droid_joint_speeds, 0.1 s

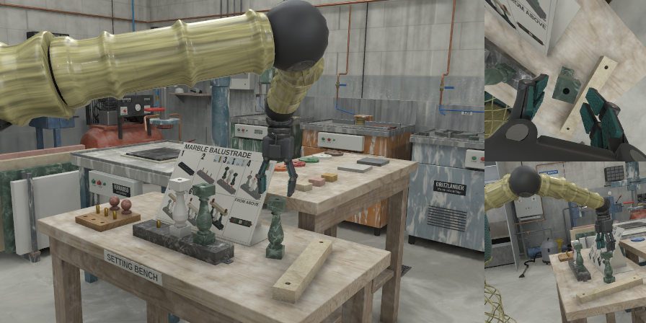R joints 109 50 57 91 -77 -72 18, 806 -361 961, -1 1 -100, 30 -95 -1, 69. Torso joints 692. Base. Camera -279 -960 1271, 82 54 -19, 55 -83 1

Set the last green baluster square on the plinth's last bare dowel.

[-0.09, 0.02, 0.03, 0.00, -0.06, 0.04, 0.01, 0.39, -0.008, 0.000, 0.000, 0.00]
